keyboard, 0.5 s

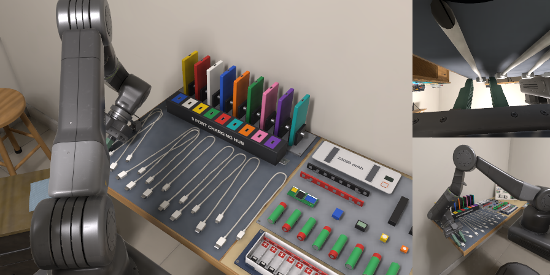R -340 821 833, -53 50 -68, 79 0 -61, 27. Base. Camera 836, -1 67 74, 100 2 0

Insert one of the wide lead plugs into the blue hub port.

> a1 x27
